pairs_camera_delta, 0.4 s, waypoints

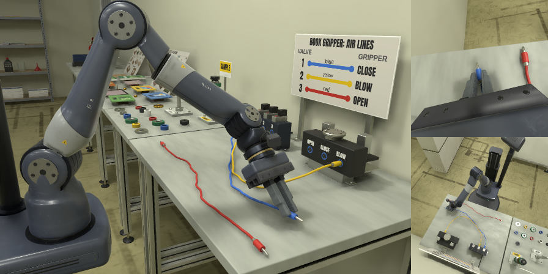R 180 158 747, 41 87 -28, -79 18 -58, 12. Base. Camera 411, 0 -95 -30

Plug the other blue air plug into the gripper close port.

position x=+34 y=-61 z=+42 rotation rx=+0.0 ry=-23.5 rz=-7.3 grip=-12 | base forward=+0 left=+0 turn_left=+0.0
